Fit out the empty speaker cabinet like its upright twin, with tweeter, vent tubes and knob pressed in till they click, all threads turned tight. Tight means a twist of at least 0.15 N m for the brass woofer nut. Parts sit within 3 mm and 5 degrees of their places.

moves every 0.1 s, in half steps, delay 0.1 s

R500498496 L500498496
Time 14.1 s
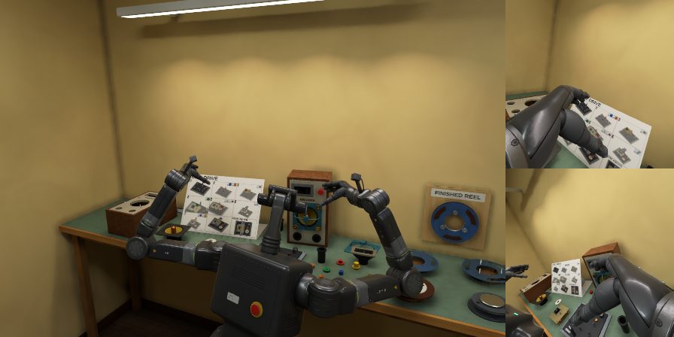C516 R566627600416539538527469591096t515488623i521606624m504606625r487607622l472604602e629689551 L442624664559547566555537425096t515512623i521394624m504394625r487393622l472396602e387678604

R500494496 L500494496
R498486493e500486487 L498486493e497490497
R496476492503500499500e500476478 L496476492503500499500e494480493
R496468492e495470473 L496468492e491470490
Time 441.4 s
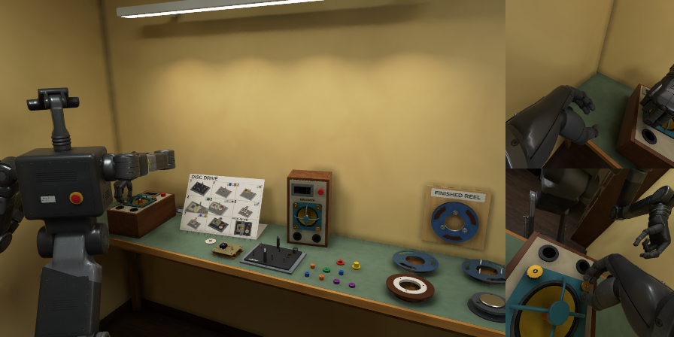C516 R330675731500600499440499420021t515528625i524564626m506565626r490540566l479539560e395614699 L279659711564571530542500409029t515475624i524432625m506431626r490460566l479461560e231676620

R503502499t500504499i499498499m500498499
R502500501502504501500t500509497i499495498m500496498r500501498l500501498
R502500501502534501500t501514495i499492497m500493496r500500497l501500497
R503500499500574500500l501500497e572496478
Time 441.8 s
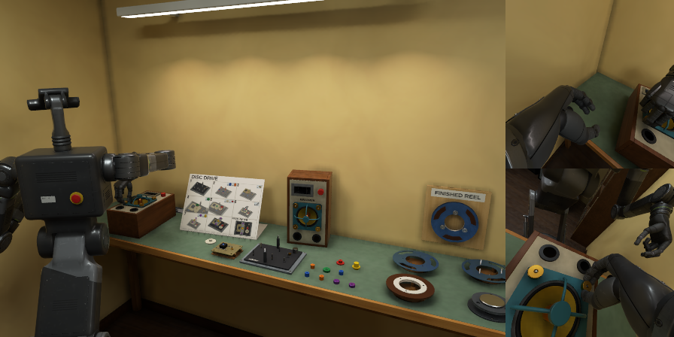C516 R331676731500600500437500422016t515532624i524562625m506563625r490540565l479539559e395614699 L279658711564571530542500409029t515475624i524432625m506431626r490460566l479461560e231676620

R503498499500598500500t501512496r500500497l501501497
R503498497499606502500t501514496i498492498r500500497l501500498
R503498499501600503500t502515495i498491497m499492497l500500498e577476465
R503496499501586503500t502517494i498490497r500500497l500500498e554454475
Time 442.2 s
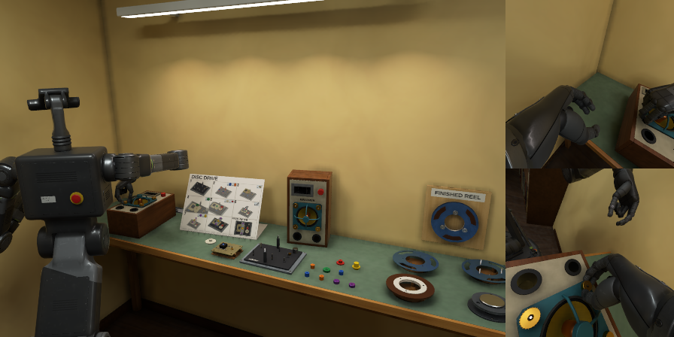C516 R331676731500600500402500480014t515533624i524562625m507563625r491540561l479540555e411613693 L279658711564571530542500409029t515475624i524432625m506431626r490460566l479461560e231676620

R501498498502578501500m499491497l500500498
R501498498500568500500r499501497l500501498
R501496498499560502500t502513496i498491497m500493497l500501498e508460496
R501498498499556502500t501511496i498492497e500462500
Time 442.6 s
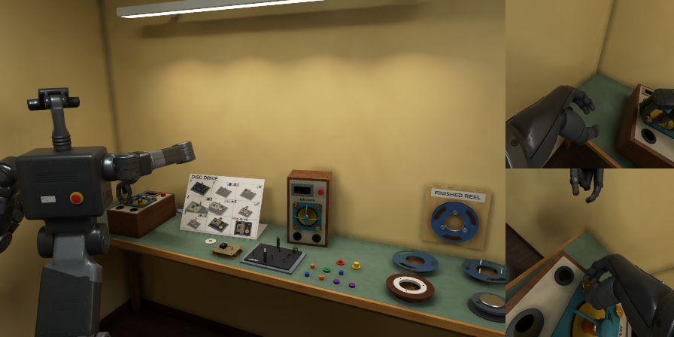C516 R331676730500600500406500533013t515534624i525562625m506562625r490540558l479540553e419604690 L279658711564571530542500409029t515475624i524432625m506431626r490460566l479461560e231676620

R501498498500556500500t501510497i498493498m500494498r500501499l500501499 Le500502500
R501498498500562500500t501511497i498492498l500501499
R501498498500568500500t502514496m500493497r500501499
R501498498500574500500t502512496m500494497r500501499e486524510
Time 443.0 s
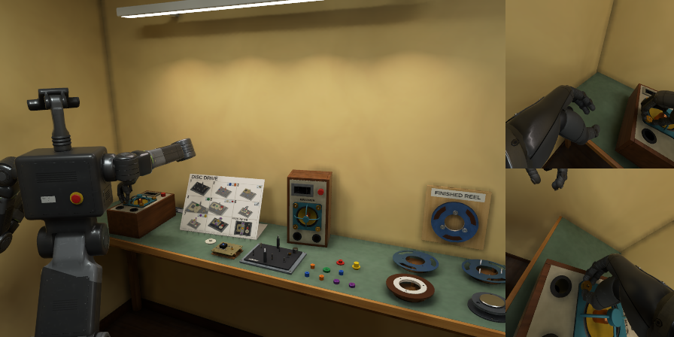C516 R331676730500600500428500570014t515533624i524562625m506562625r490541557l478541551e419601690 L279659711564571530542500409029t515475624i524432625m506431626r490460566l479461560e231676620

R501498498500588500500t502513496i498491497m500492497
R498498499500600500500t501511496m500493497r500502499e446524529
R498498499500604500500t500510497i498492497m500494498
R500498500500606500500
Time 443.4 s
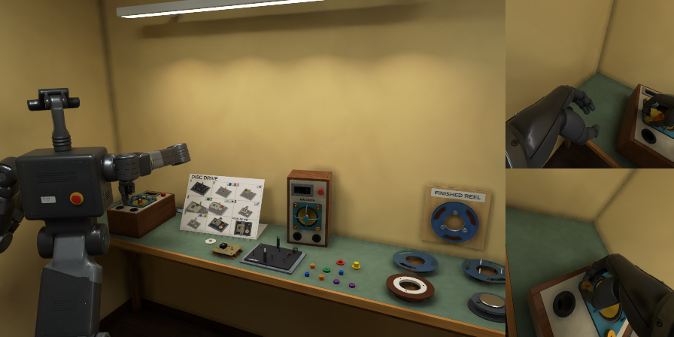C516 R330676730500600500486500599014t515533624i524562625m506562625r490543556l478542551e413607694 L279658711564571530542500409029t515475624i524432625m506431626r490460566l479461560e231676620

R500498500500606500500t502513496i498492497m500494497e412528529
R503498499500596500500t503511497i499493498m500494498
R503498497501558498500
hold
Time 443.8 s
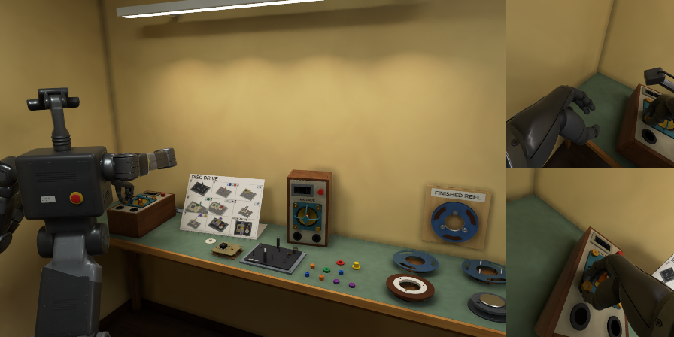C516 R330676730500600500555500584015t513533624i524562625m506563625r490543556l478542551e394613700 L279659711564571530542500409029t515475624i524432625m506431626r490460566l479461560e231676620

R503498497500504500500t505513496m500493497
Rt506516495i498492497m500492496
Rt506518494i497490497m500491496
Rt504512496i498493498m500494497
R503494499t501504499i500498499m500498499
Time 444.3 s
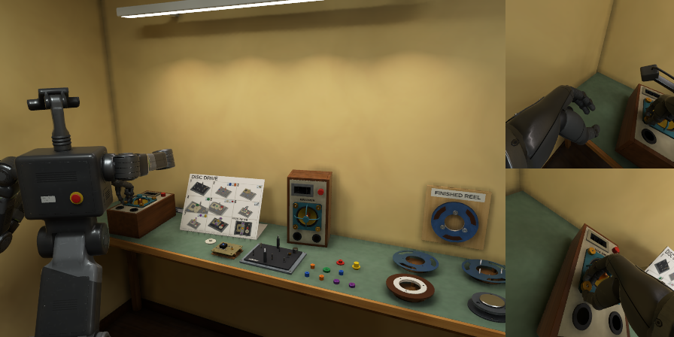C516 R330676730500600500556500583014t513533624i524562625m507562625r490543556l478542551e393614700 L279658711564571530542500409029t515475624i524432625m506431626r490460566l479461560e231676620

R501492498500496500500t500499500i501500500m500501500
R501492498500484500500t500499500i500501500m500502500
R501494498500464500500t500498500i500502500m500502500e529480496
R503496499500434500500t500498500i500502500m500503500
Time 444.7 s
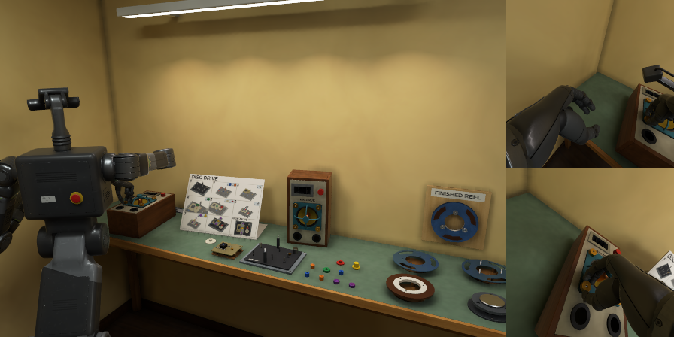C516 R330675730500600500549500587018t513531624i525563625m507564625r490543556l478542551e395613700 L279658711564571530542500409029t515475624i524432625m506431626r490460566l479461560e231676620

R503498497500410500500t500495500i500504500m500504500r500499502l500499501
R505496498500400500500t501496500i499504500r500498504l500499504e584472469
R503498497500398500500t502497500r500496505l500499503
R503498499502398501500t502498500r500498506l501499505e566474467
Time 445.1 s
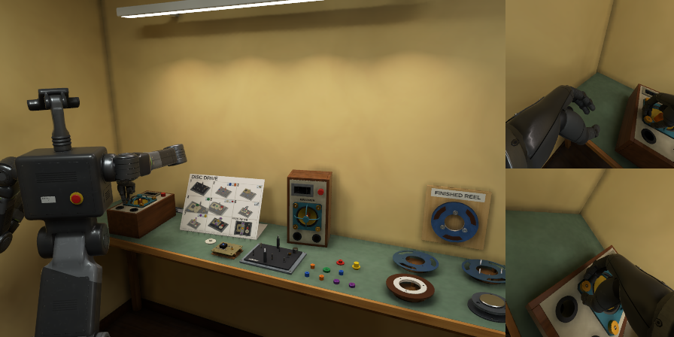C516 R331675730501600499479501598027t513526624i524568625m507568625r490541559l478541554e412606694 L279658711564571530542500409029t515475624i524432625m506431626r490460566l479461560e231676620

R503500499501406503500t502503500i500496500m500497500r500499507l501499506
R501498503501444503500t501504500i500495500m500496500l501499505
R500502500499480502500i500495500m500496500
R498504499t500503500i500495500m500496500
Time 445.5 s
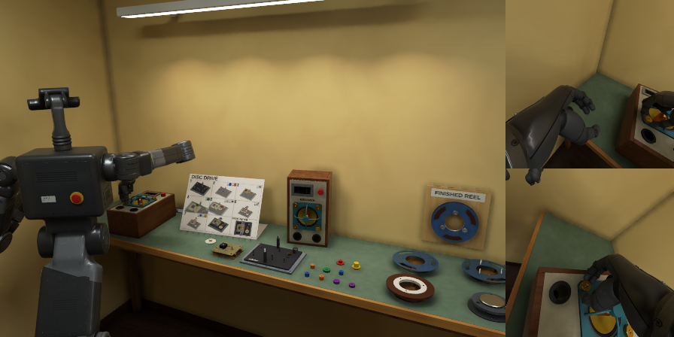C516 R331675730500600500438500579020t515529624i524564625m507565625r490540566l479539559e419603690 L279658711564571530542500409029t515475624i524432625m506431626r490460566l479461560e231676620

R501504498500502500500t500503500i499500500m500501500
hold
R501500498500504500500t500503500
Rt500504499i500495499m499497499
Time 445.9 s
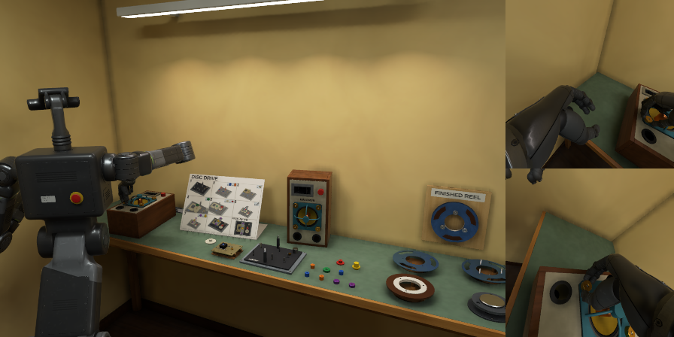C516 R331676730500600500439500579019t515532624i523564626m507566625r490540566l479539560e419604690 L279658711564571530542500409029t515475624i524432625m506431626r490460566l479461560e231676620

R500498500500506500500t501514495i499490497m499492497r500500497l500500498
R500498500500526500500t501513496
R501498498500546500500t501514495i499491497m500493498r500500497l501500497
R501498498500554500500t502517494i498490497m500493498r500500497e475514514
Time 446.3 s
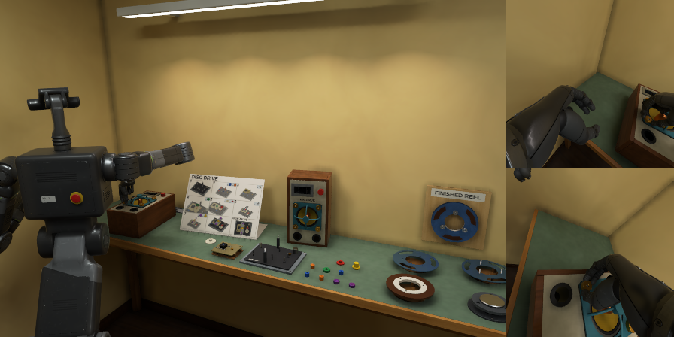C516 R331676730500600500455500589014t514534623i524562625m506563624r490540563l479539557e417606691 L279658711564571530542500409029t515475624i524432625m506431626r490460566l479461560e231676620

R500498500500556500500t504520492i498488496m500491497r500500497l501501497
R500498500500556500500t506521492i497488496m500490496r500500497
R502498501500558500500t508524490i497487495m500488495r500500497l500500498e456510520
R502498501501556498500t509527488i497486494m499487494r500500497l500500498
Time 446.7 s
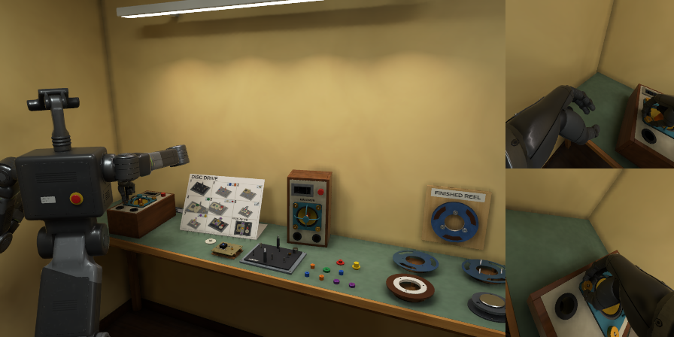C516 R330676730499600500488500599013t511535623i525561625m506563625r490540560l479540555e411608694 L279658711564571530542500409029t515475624i524432625m506431626r490460566l479461560e231676620

R502498501501552498500t510528487i496485494m499486494l500500498
R503498499500532500500r500501498l500501498
R504498500500512500500t512528487
hold
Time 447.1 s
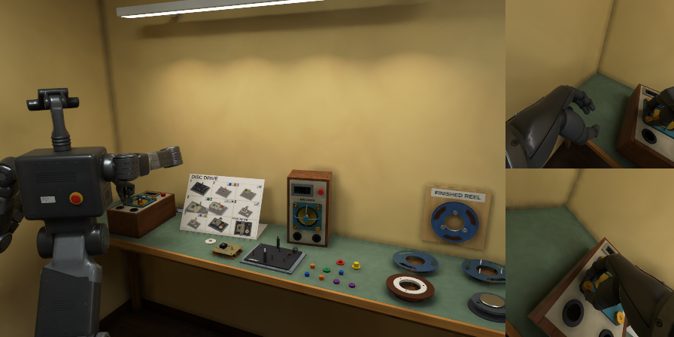C516 R330676730500600500517500598012t510535623i524561625m506563624r491540558l479540552e404611697 L279658711564571530542500409029t515475624i524432625m506431626r490460566l479461560e231676620

Rt513528487r499501499l500501499
Rt509520492i498489496m500490496
R504494500t503506498i499497499m500497499r500501500
R504492500500496500500t500499500i500501500m500501500r501499501l500499501
R504492500500484500500t500499500m500501500
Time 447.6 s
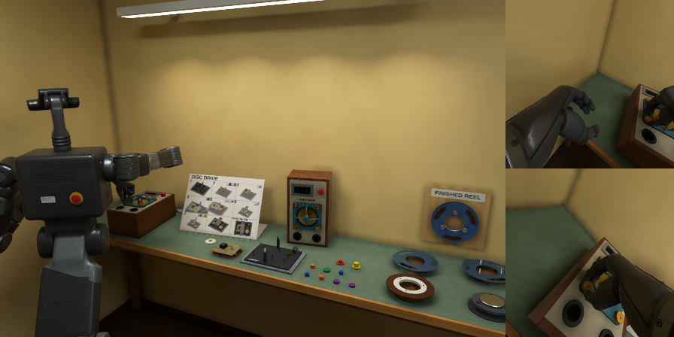C516 R330676730500600500518500598013t510534623i524561625m506563625r490541557l478542551e403611697 L279658711564571530542500409029t515475624i524432625m506431626r490460566l479461560e231676620

R503492499500464500500t500499500i500501500m500502500
R503494499500436500500t500499500i500502500m500503500e553478479
R503496497500416500500t501494500i500505500m500505500r500500501l501500501
R503498497500406500500t503493500m500503500r499499502l500500502
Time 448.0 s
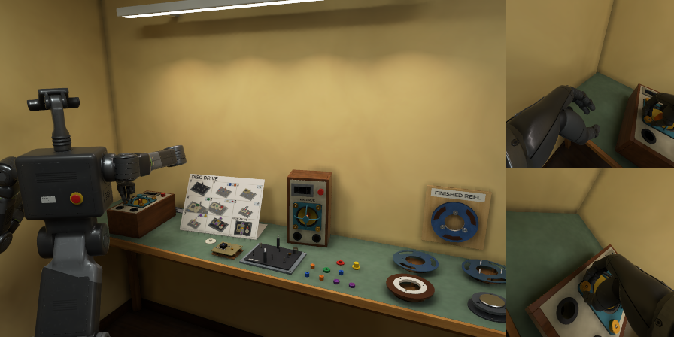C516 R331675730500600500484500599019t510531623i524564625m506566625r491540558l478540552e413607693 L279658711564571530542500409029t515475624i524432625m506431626r490460566l479461560e231676620

R501500498500412500500t505501501i499496500m500497501r499500508l500499507e545470476
R500500500500446500500t504503501i499496500m500494501
R500502500i500495500m500496500
R499506497499496502500t501504500i500501500m500494500
